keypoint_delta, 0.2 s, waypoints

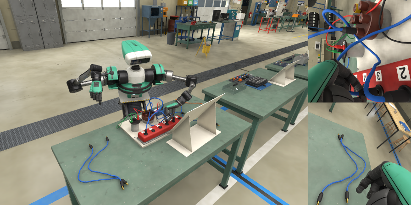R -335 632 1136, 1 100 -1, 16 -1 -99, 16, tips 15 25 124, 16 68 125, 6 44 74, -10 40 66, -21 39 60. L 132 797 1193, -16 80 -58, 97 1 -26, 0, tips 14 -43 123, 15 -65 124, 6 -45 63, -10 -42 56, -22 -42 51. Base. Camera 917, 2 48 88, 100 -4 0

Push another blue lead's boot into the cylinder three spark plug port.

R500500498501501497500501505t500500500i500500500m500500500r500500500l500500500 L504511497491502503492502506t507466480i507533484m500500500r500500500l501501501 B500500500
